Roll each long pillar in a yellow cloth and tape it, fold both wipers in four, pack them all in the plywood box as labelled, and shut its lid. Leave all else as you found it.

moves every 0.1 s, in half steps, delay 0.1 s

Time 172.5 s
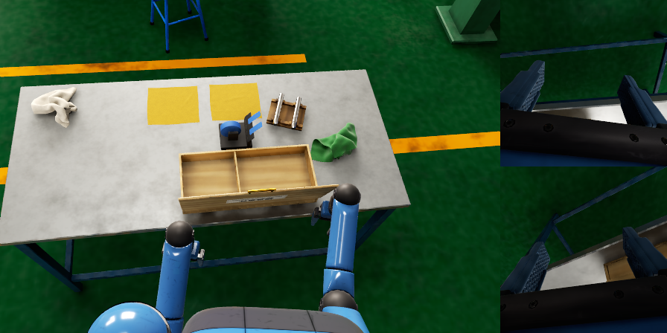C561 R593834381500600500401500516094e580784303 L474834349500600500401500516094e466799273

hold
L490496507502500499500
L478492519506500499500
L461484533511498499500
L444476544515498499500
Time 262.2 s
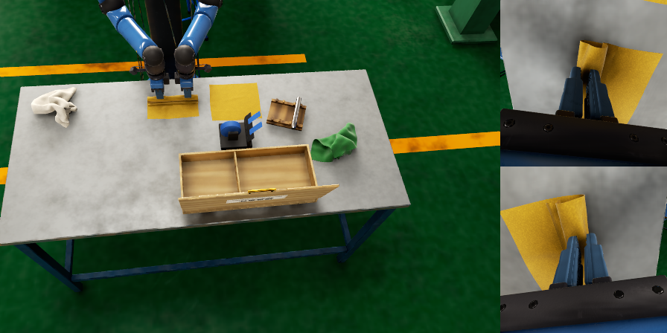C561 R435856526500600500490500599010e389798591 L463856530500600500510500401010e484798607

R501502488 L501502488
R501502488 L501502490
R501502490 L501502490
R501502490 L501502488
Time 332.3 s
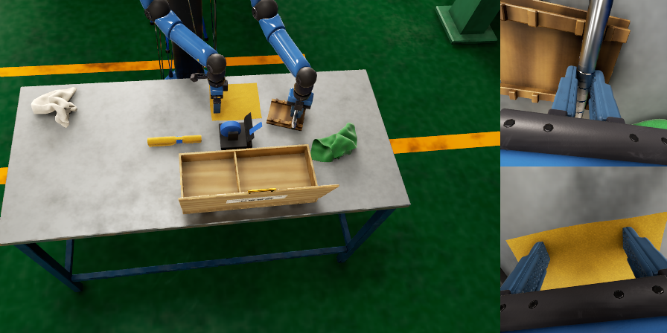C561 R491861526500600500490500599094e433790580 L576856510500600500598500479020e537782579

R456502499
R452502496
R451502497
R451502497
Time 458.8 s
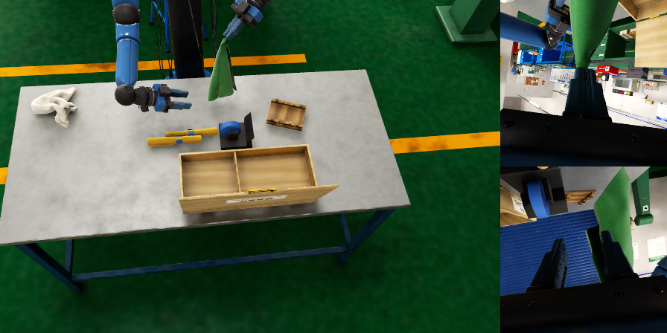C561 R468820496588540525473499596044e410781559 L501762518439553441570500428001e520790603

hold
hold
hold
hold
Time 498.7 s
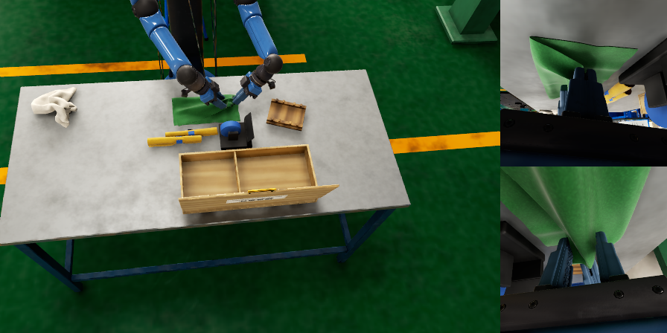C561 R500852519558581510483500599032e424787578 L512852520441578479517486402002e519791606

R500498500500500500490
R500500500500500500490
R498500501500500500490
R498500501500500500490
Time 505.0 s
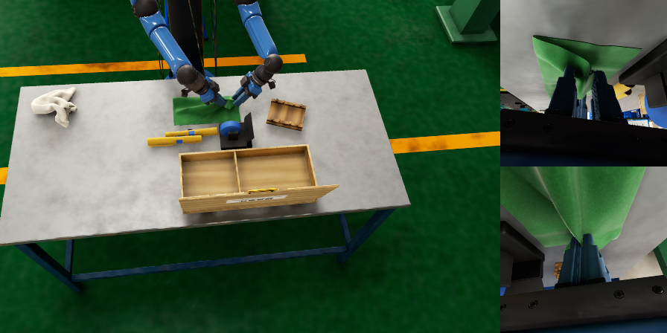C561 R500852519558581510483500599003e424787578 L513852520441578479517486402024e519791606

R500498500 L510486501
R500496500499500503500 L513484502499500503500
R499498503499500503500 L516484500499500503500
R499498503498500505500 L519486501500500504500
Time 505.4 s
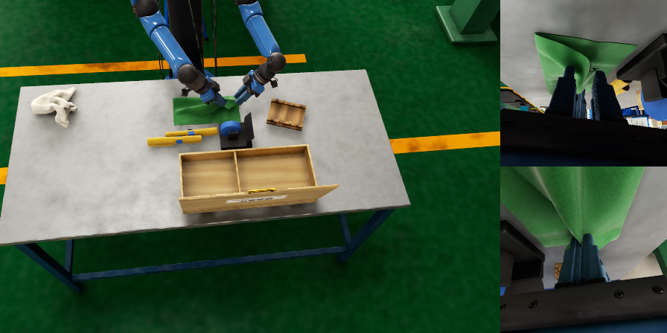C561 R500852519556582510483500599003e424787578 L515849521439577478517486403024e520791606

R498494501499500507500 L520488498502502508500
R498490501498500508500 L521490498504502512500
R497488504499500510500 L526490497504502512500
R498484505499500512500 L526490497506500511500
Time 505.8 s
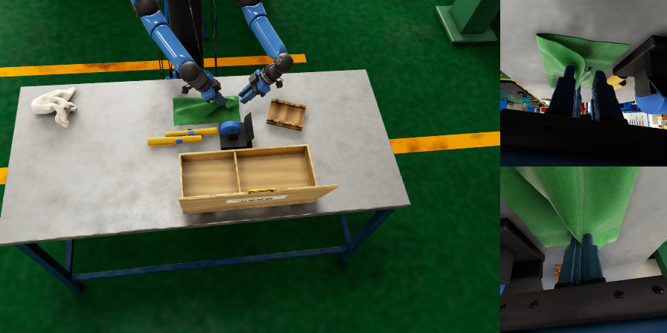C561 R500850520551586509483500599003e425787579 L520846520434572480517489402024e524789602

R498484505499500510500 L521492498505500509500
R498488505498500505500 L517494498504502507500
L509498500502502504500
hold
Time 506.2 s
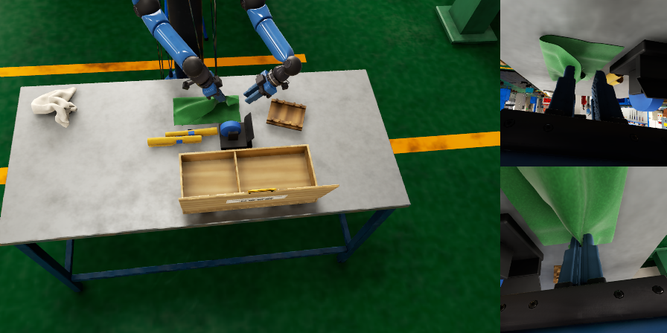C561 R500848520547588508483500599003e425787580 L524845520430569483517493402024e527788598

hold
hold
hold
R503502496495500503500
R502506492487500505500
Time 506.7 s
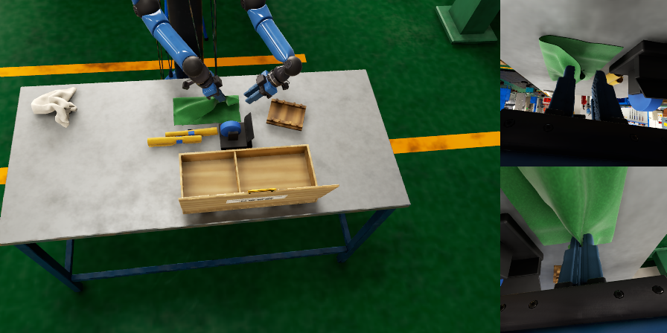C561 R500848520546589507483501599003e425787580 L524845520430569483517493402024e527788598

R505510488481500506500
R506514485474502507500
R506514485473502508500
R504514486473502508500
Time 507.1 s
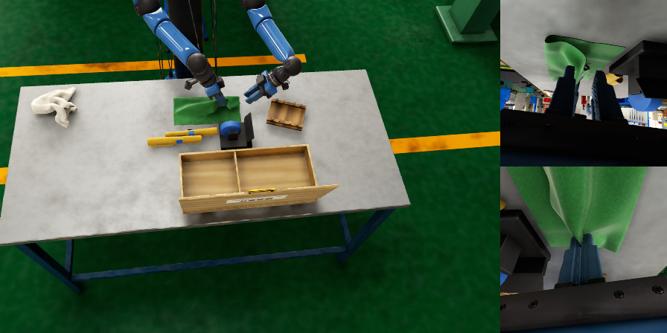C561 R501851517541591490483518597003e425788583 L524845520430569483517493402024e527788598

R506516490473504510500
R505518493476504511500
R503518494479504511500
R502518495482506512500
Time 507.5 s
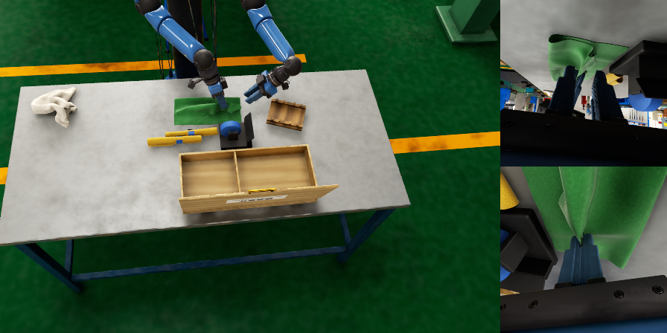C561 R502855515533590473484534593003e426789586 L524845520430569483517493402024e527788598

R503514496485506510500
R501510497488504507500
hold
R498502501
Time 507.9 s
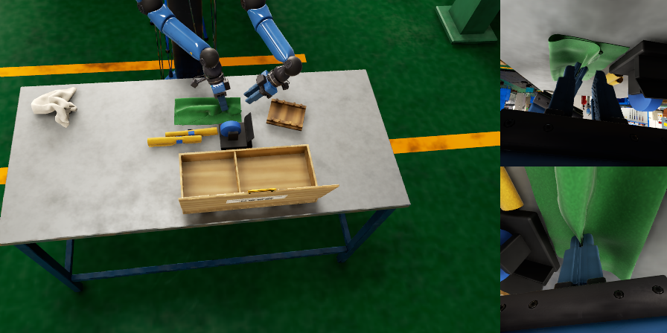C561 R502857514528589464485541590003e427789587 L524845520430569483517493402024e527788598

hold
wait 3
R500500500500500500527
hold
hold
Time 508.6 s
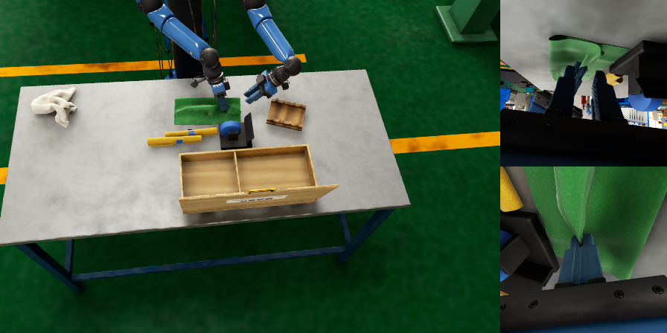C561 R502858514528589464485541590011e427789587 L524845520430569483517493402024e527788598

hold
hold
hold
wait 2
R498494501503500501500
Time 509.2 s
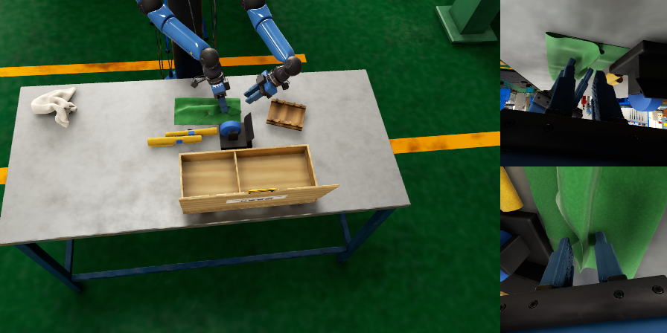C561 R502858514528589464485541590030e427789587 L524845520430569483517493402024e527788598

R496486502505500502500
R494480501510500501500
R491476500513500502500
R490476499513500502500
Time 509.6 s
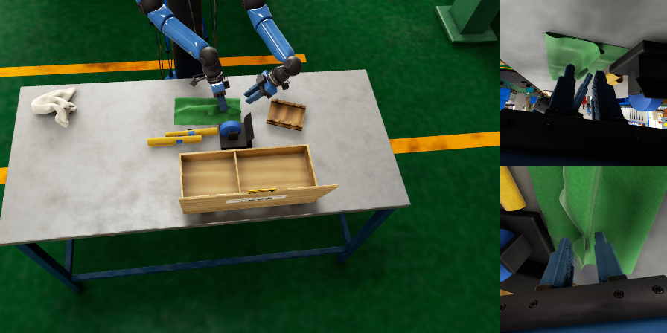C561 R501854515526592470484534593030e427788586 L524845520430569483517493402024e527788598

R490476499513500502500
R486478496514500501500
R487480493516500500500
R486482491516500500500
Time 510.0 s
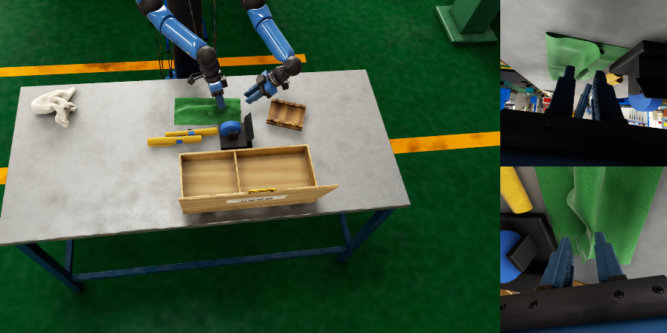C561 R498849514526595480484524596030e428787583 L524845520430569483517493402024e527788598

R484482488513498500500
R481482485513498500500
R481484485514500501500
R483488486512500501500
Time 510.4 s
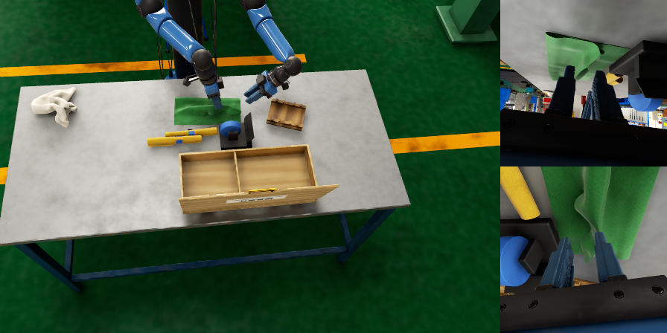C561 R494845511526596491483514598030e429786578 L524845520430569483517493402024e527788598

R488494491507500501500
R494496494
hold
hold
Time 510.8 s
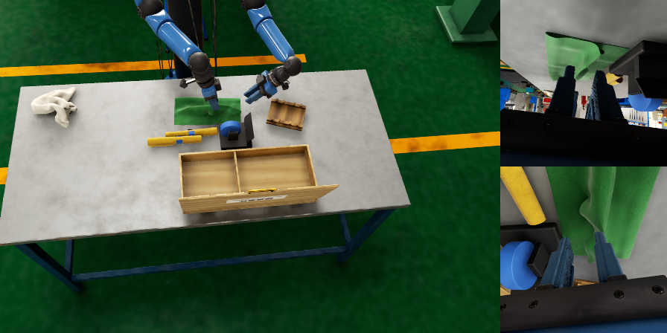C561 R493844509526596494483511598030e429785576 L524845520430569483517493402024e527788598

hold
R500500509501500497497 L501498502501500497500
R501500518499500494492 L500496500502498492500
R504502528498498492500 L500494500504498486500
R505504534499498489487 L498494501505500484503
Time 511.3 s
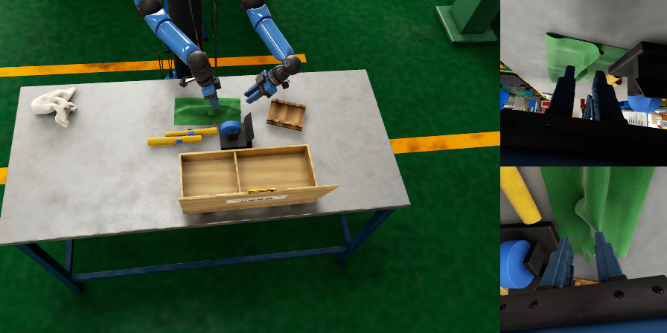C561 R493844513529595493483512598030e427787579 L524845520434573483517493402024e526788599

R506508536498498488500 L498494501505500484500
R506510533496498488494 L498496501505498484500
R506510528498498488500 L498496501507500483500
R504510525498498488497 L497496499506500481504
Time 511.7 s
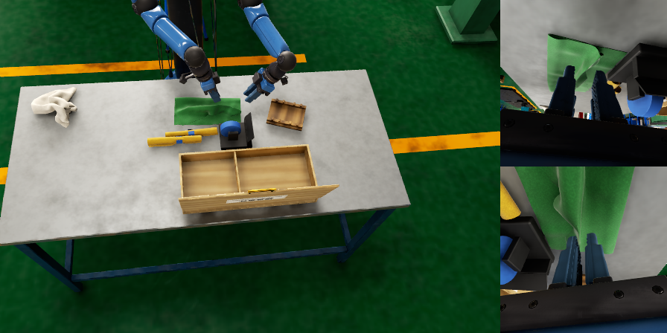C561 R495846520538592492483515597011e422789586 L524844520444582487517495402027e523789600

R504512520499500489500 L497498499506498481500
R503514519498500492500 L496500500505498479500
R504514516498498492500 L494500501506500478500
R504518516499498494500 L492502502505500477500
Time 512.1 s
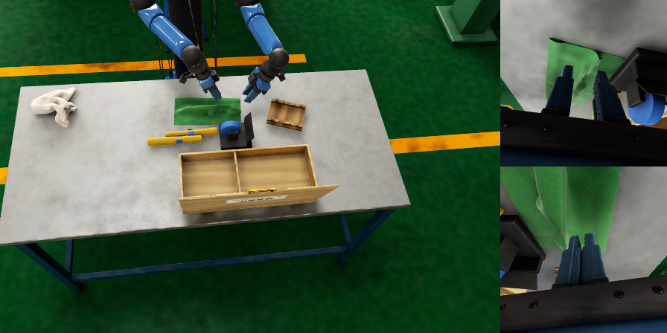C561 R495849524544589491483518597007e418791590 L523843520458590490517497402028e521790601

R507520512497500495500 L492502502505500477500
R508522511497500495494 L489500501507500476500
R508526511500498496500 L488500502507500476500
R508526507500498496500 L486500503505500477500
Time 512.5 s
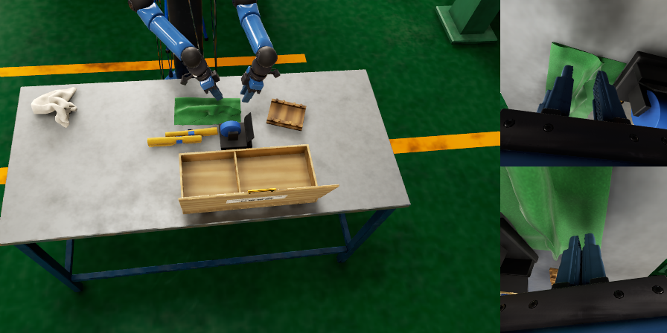C561 R497855527548587491483520597004e418791592 L521844520475597495517499401028e518790601

R506520503498500496500 L489500501506500481500
R505514502 L491500500504500486500
R504508503499500498500
R501502502
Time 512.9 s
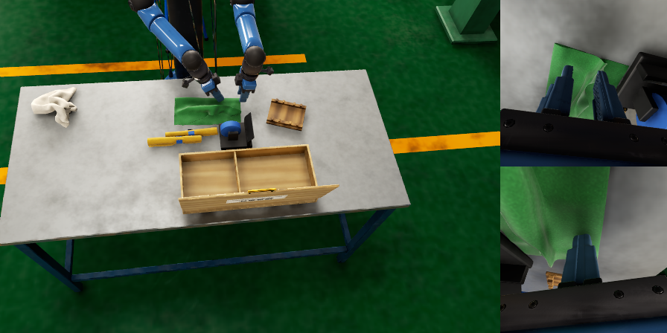C561 R498858527549586490483521596000e418791592 L519844520486599497517500401028e516790601

hold
hold
hold
R500502500
R500504500
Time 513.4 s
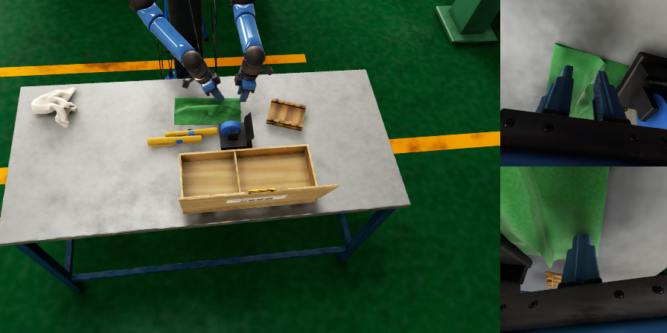C561 R498858527549586490483521596000e418791592 L519844520486599497517500401028e516790601

R500506500
R500506500
R500504500
R500506500
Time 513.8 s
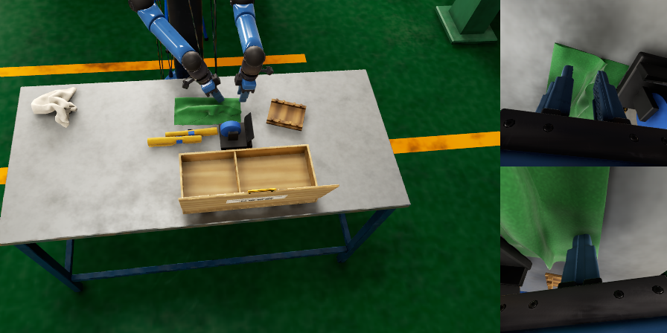C561 R498859527550586490483521596000e418791592 L519844520486599497517500401028e516790601

hold
R500500500
hold
hold
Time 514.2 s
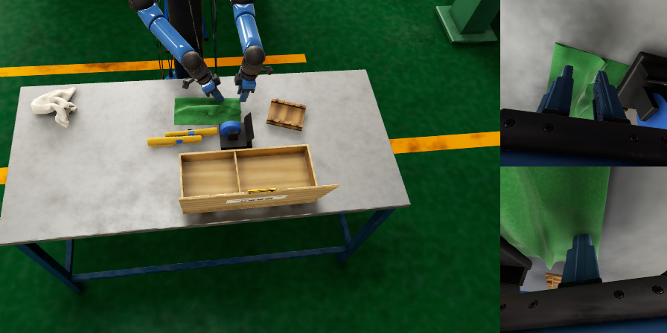C561 R499859527549586490483521596000e418791592 L519844520486599497517500401028e516790601

hold
hold
hold
R496502502
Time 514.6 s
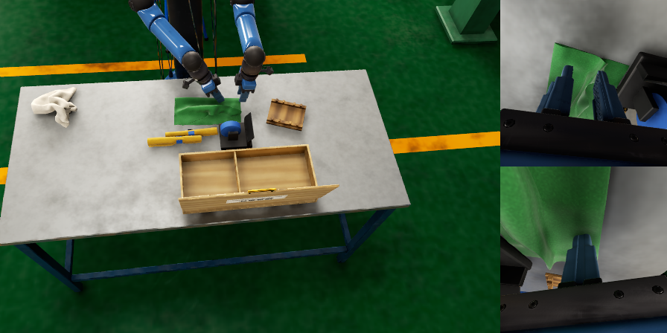C561 R499859527549586490483521596000e418791592 L519844520486599497517500401028e516790601

R496504502
hold
R499506503
R498506505
R496506509
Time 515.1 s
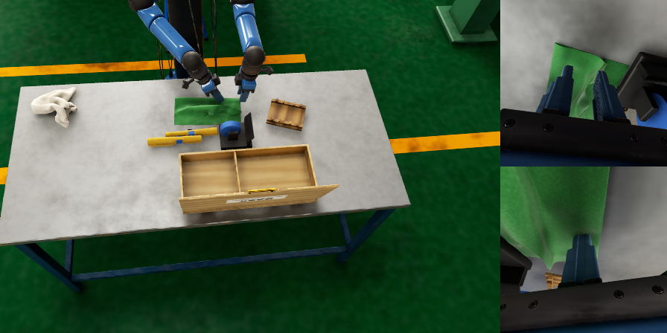C561 R498859527550586489483521596000e418791592 L519844520486599497517500401028e516790601

R494506515
R494506519
R494506519
R494506519
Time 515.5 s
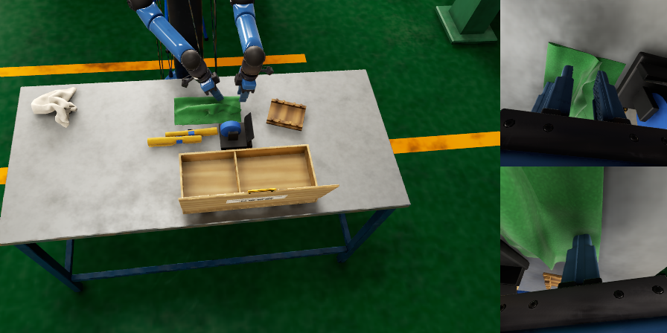C561 R497859530550586489483521596000e416792594 L519844520486599497517500401028e516790601

R494506522
R494506522
R495506521
R494506519
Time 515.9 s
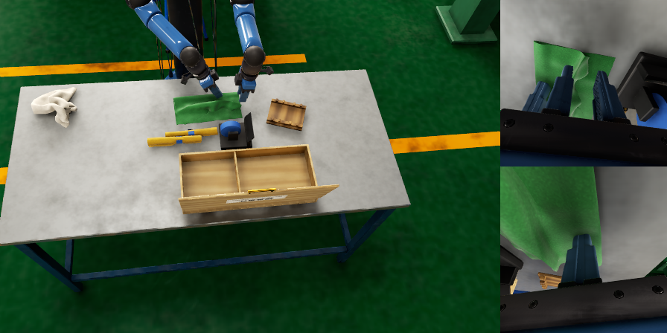C561 R496859534550586489483521596000e413792597 L519844520486599497517500401028e516790601

R495506516
R498506513
R498506508
hold
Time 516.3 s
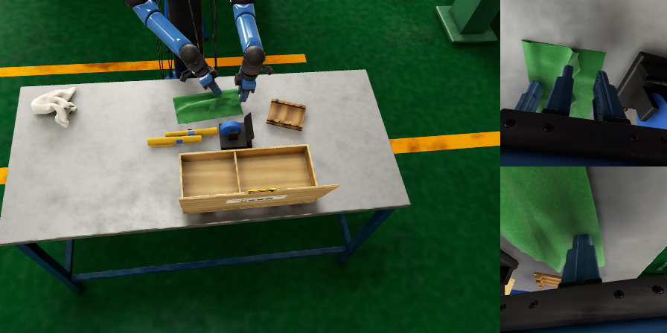C561 R496859536550586489483521596000e412792599 L519844520486599497517500401028e516790601

hold
R499508503 L496506502501500497500
L494514506502500495500
L489522508501500490500
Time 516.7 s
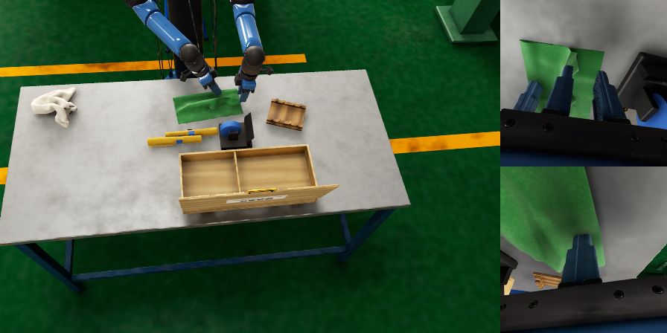C561 R496859536550586489483521596000e412792599 L518845521487599498517500401028e515790601

L487528509502500487500
L491532509502500487500
L493532508502500487500
L496532505501500490500
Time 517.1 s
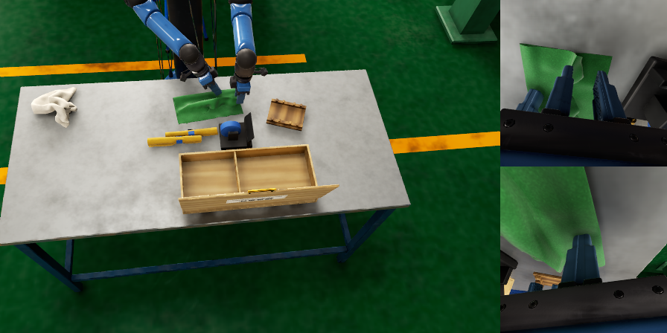C561 R496859536550586489484521596000e412792599 L516851523496600499517500401028e514790603

L497532504
L499526503
L498520501
L500516500
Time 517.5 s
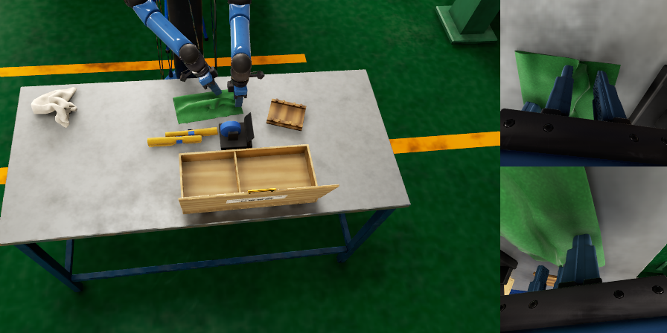C561 R496859536550586489483521596000e412792599 L515857524499600500517500401028e513790603

L500514500
L500510500
L500508500
hold
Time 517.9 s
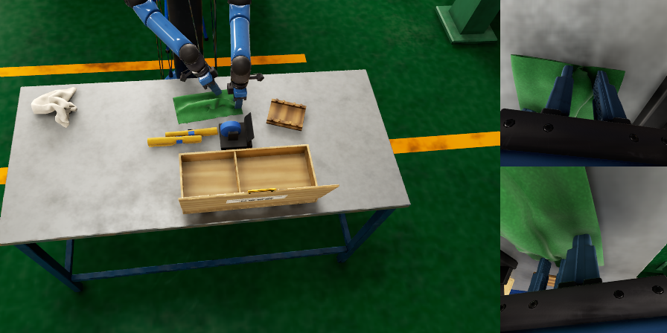C561 R496859536550586489483521596000e412792599 L515860524499600500517500401028e513790603

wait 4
L499500498500500500490
L499500498500500500490
L500500500500500500490
hold
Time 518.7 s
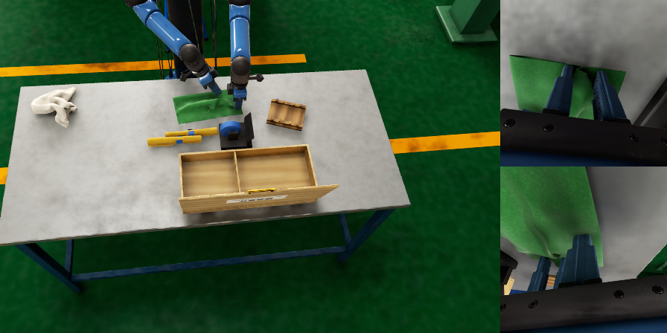C561 R496859536550586489483521596000e412792599 L515860524499600500517500401028e513790603

hold
L502500499500500500491
L502500499500500500491
L500502500500500500495
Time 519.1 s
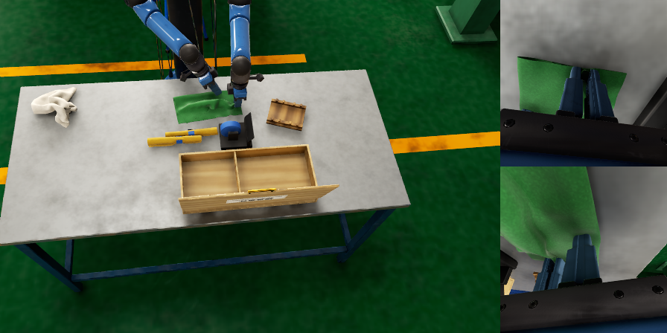C561 R496859536550586489483522596000e412792599 L515860524499600500517500401009e513790603

L500502500500500500495
L500502500500500500495
hold
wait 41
L500498500504500500500
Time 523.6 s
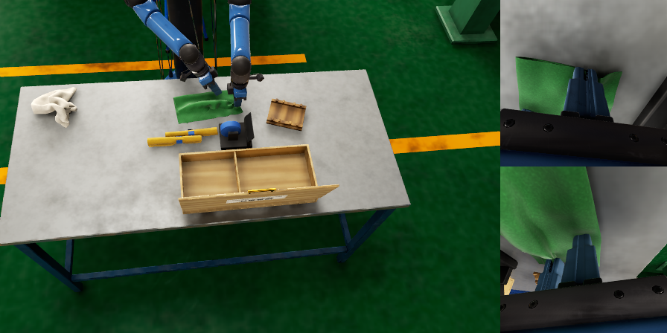C561 R496859536550586489483521596000e412792599 L515860524499600499517500401003e513790603

L500492500509500500500
L501486502513500502500
L501482502518500504500
L501482502522500504500
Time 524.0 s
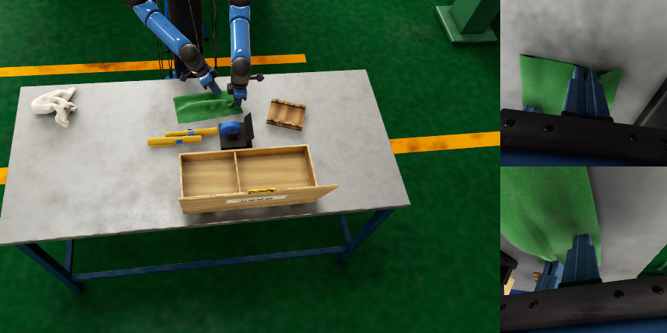C561 R496859536550586489483521596000e412792599 L515858524498600507517507402003e514789598

L499480503527500504500
L499484503524500503500
L500488500518500504500
L500494500
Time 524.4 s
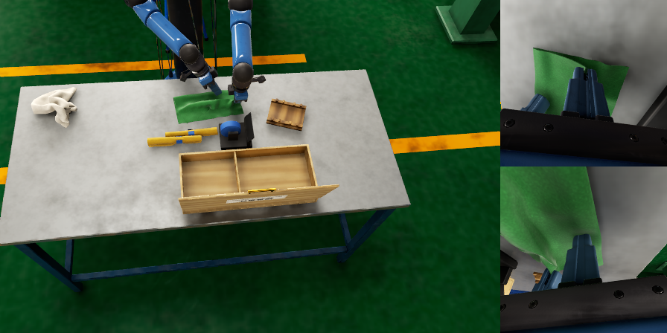C561 R496859536550586489483521596000e412792599 L515854525495597524516525405003e514786589

hold
hold
hold
hold
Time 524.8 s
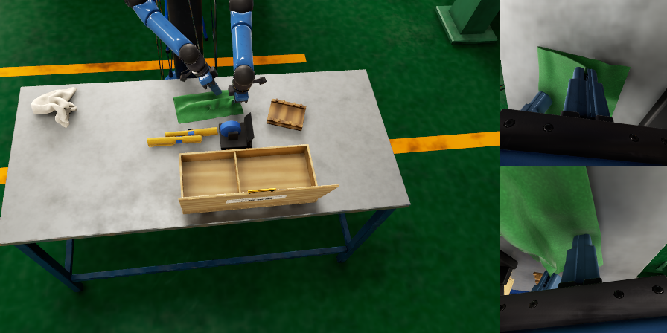C561 R496859536550586489483521596000e412792599 L515854525495596526516527405003e514786588

hold
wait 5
R499510503 L500498500505498504500
L500494500510496510500
L499494498513494516500
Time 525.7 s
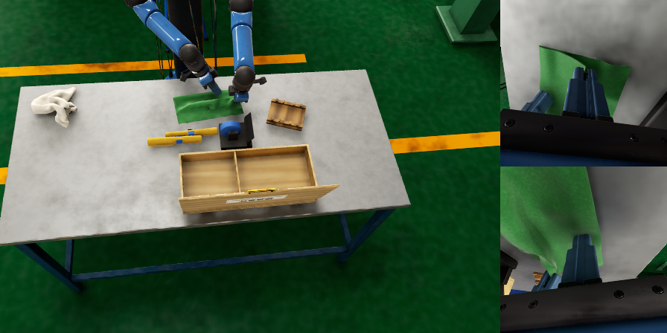C561 R496859536550586489484522596000e412792599 L515853525491595530516531406003e515785586

R499512503 L499494498518492520500
L499490498520492524500
R499514503 L499490498520492524500
L499490498519492522500
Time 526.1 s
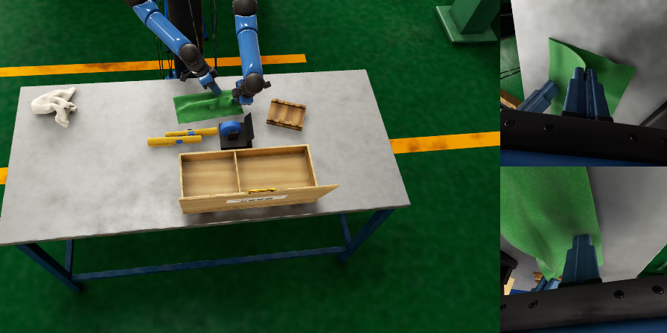C561 R496859536550586489484522596000e412792599 L515852525473587541516546413003e519780577

R499516503 L500490496519490519500
L501490497519490519500
R499518503 L501490497518490517500
L501492497515492515500
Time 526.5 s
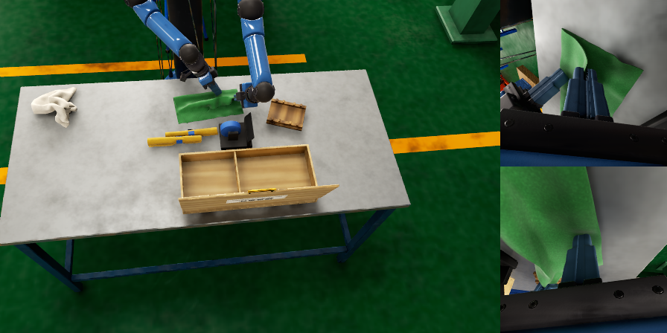C561 R496859536550586489484522596000e412792599 L514849525458576550514560421003e524771566

L503492496510494510500
hold
hold
hold
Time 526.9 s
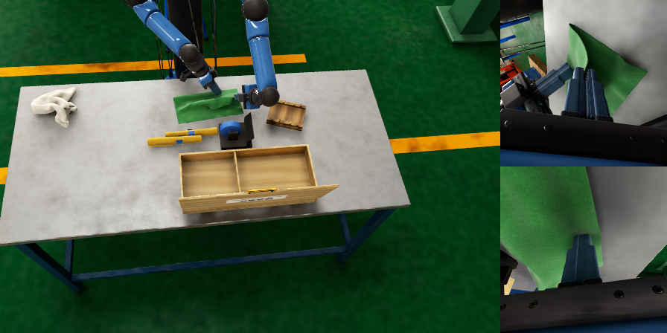C561 R496859536550586489484522596000e412792599 L514848524453571552513564424003e527767561

L501500497
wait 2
L501502497
hold
L503502496
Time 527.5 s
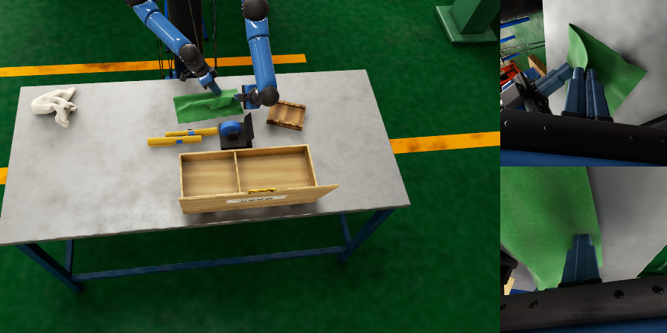C561 R496859536550586489484522596000e412792599 L514848524453571552513564424003e527766561

hold
hold
L501500497503500501500
hold
